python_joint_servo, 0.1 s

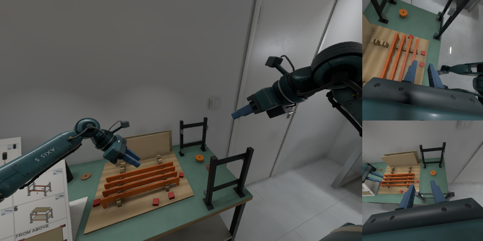R joints 67 79 -18 127 -91 91 32, 406 -326 449, 75 14 -65, 21 -98 2, 40. L joints 76 26 -64 77 -79 78 -40, 538 20 242, -4 -63 -77, -100 -3 7, 28. Torso joints 473. Base. Head -18 23. Camera 117 -29 578, 88 -29 -38, -31 -95 0
right.servo_j([1.175, 1.387, -0.315, 2.217, -1.595, 1.590, 0.550])
right.gripper.move(0.040)
left.servo_j([1.328, 0.449, -1.121, 1.345, -1.374, 1.368, -0.694])
left.gripper.move(0.028)
torso.move(0.473)
base.move(0.000, 0.000, 0.000)
head.move(-0.317, 0.394)

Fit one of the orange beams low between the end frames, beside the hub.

left.servo_j([1.246, 0.415, -1.148, 1.278, -1.413, 1.290, -0.782])
